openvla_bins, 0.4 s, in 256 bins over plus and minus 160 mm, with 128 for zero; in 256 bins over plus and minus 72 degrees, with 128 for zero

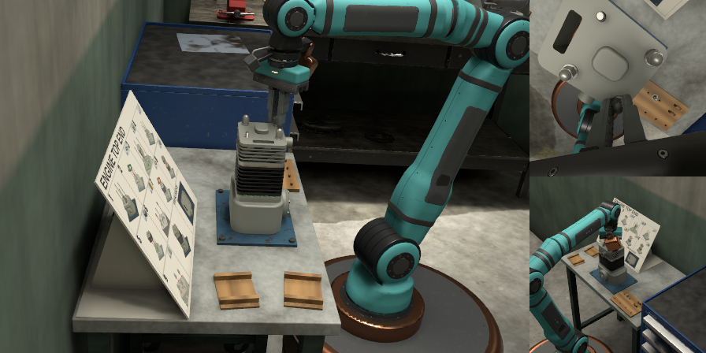R 25 -126 1350, -9 89 45, -79 -34 50, 12. Camera 728, 9 -89 -45

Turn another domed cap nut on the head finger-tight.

128 127 128 128 124 126 51
